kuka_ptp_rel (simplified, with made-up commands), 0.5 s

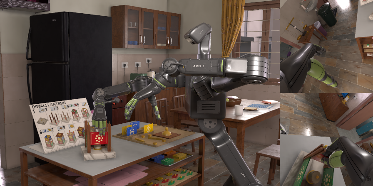R joints 80 24 -91 60 122 -66 -76, 547 -64 140, 2 3 -100, -20 98 3, 0, tips 15 37 125, 24 51 126, 6 53 125, -10 41 59, -22 41 54. L joints 57 120 -46 135 96 -55 26, 314 400 325, 1 0 -100, -100 0 -1, 96, tips 15 12 123, 21 -106 124, 4 -106 125, -13 -107 122, -28 -104 102. Torso joints 451. Base. Camera 285 1632 574, 3 -99 -12, -100 -4 1

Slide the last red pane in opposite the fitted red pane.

R: PTP_REL {A1 -3.06, A2 -1.68, A3 -1.67, A4 -3.38, A5 0.29, A6 2.38, A7 -3.62}
R: SET_index({index_x 0.0, index_y 0.9, index_z 0.0})
R: SET_little({little_x 0.8, little_y -1.0, little_z 0.9})
